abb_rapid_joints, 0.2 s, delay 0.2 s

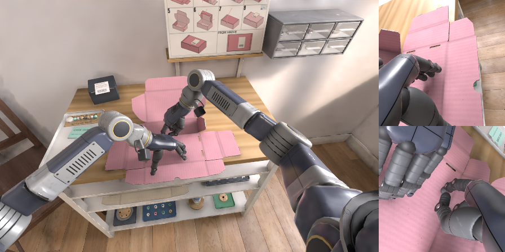R joints 20 67 -61 54 79 -83 -59, 580 -94 800, -2 -15 -99, 9 98 -15, 0, tips 33 78 94, 29 110 121, 5 40 64, -10 38 58, -22 37 54. L joints 24 60 -75 85 76 -69 -15, 453 -35 801, -16 -2 -99, -32 95 3, 96, tips 15 12 123, 21 -106 124, 4 -107 125, -13 -107 122, -28 -104 102. Torso joints 473. Base. Head -14 46. Camera 105 -19 1336, 68 -17 -72, -24 -97 0
T_ROB_R: MoveAbsJ [20.2,67.3,-61.5,54.3,79.3,-82.8,-58.6], vmax, fine, tool0;
T_ROB_R: g_MoveTo 0.0;
T_ROB_R: Set_thumb [33.1,77.8,94.3];
T_ROB_R: Set_index [28.9,110.0,120.6];
T_ROB_R: Set_middle [5.2,40.3,63.8];
T_ROB_R: Set_ring [-10.0,37.6,58.4];
T_ROB_R: Set_little [-22.1,37.3,54.2];
T_ROB_L: MoveAbsJ [23.5,60.1,-74.8,85.2,76.1,-69.0,-15.1], vmax, fine, tool0;
T_ROB_L: g_MoveTo 96.0;
T_ROB_L: Set_thumb [15.3,12.2,123.0];
T_ROB_L: Set_index [21.0,-106.0,124.1];
T_ROB_L: Set_middle [3.8,-107.2,124.9];
T_ROB_L: Set_ring [-12.5,-106.9,121.5];
T_ROB_L: Set_little [-28.1,-104.4,102.2];
Set_torso [473.0];
Set_base [0.0,0.0,0.0];
Set_head [-14.0,46.0];

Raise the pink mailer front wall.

T_ROB_R: MoveAbsJ [19.2,67.4,-63.4,53.8,76.9,-82.2,-56.8], vmax, fine, tool0;
T_ROB_R: Set_thumb [33.2,77.7,94.3];
T_ROB_R: Set_index [24.2,107.5,122.6];
T_ROB_R: Set_middle [5.3,40.1,63.5];
T_ROB_R: Set_ring [-10.1,37.9,58.2];
T_ROB_R: Set_little [-21.9,37.3,54.2];
T_ROB_L: MoveAbsJ [29.8,57.4,-77.6,96.2,67.7,-65.8,-10.7], vmax, fine, tool0;
T_ROB_L: g_MoveTo 76.3;
T_ROB_L: Set_thumb [15.2,-3.0,124.6];
T_ROB_L: Set_index [20.9,-89.7,125.3];
T_ROB_L: Set_middle [4.5,-93.8,125.7];
T_ROB_L: Set_ring [-12.5,-90.4,121.7];
T_ROB_L: Set_little [-28.1,-96.4,106.2];
Set_torso [471.7];
Set_base [-0.1,0.0,0.0];
